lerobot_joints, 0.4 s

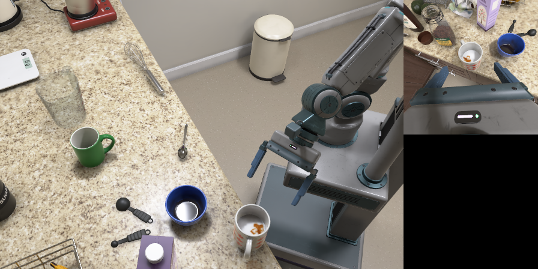R joints -23 -14 42 135 55 15 128, 201 414 148, 23 68 -70, 95 -32 -1, 110. Torso joints 454. Camera 212 889 921, 20 -58 -79, -94 -33 0
{"j1.pos": -22.5, "j2.pos": -14.4, "j3.pos": 42.0, "j4.pos": 135.4, "j5.pos": 54.8, "j6.pos": 15.2, "j7.pos": 128.1, "grip.pos": 100, "t1.pos": 453.9}

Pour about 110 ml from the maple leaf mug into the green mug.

{"j1.pos": -24.0, "j2.pos": -10.1, "j3.pos": 42.9, "j4.pos": 135.7, "j5.pos": 56.6, "j6.pos": 10.1, "j7.pos": 125.7, "grip.pos": 100, "t1.pos": 453.9}
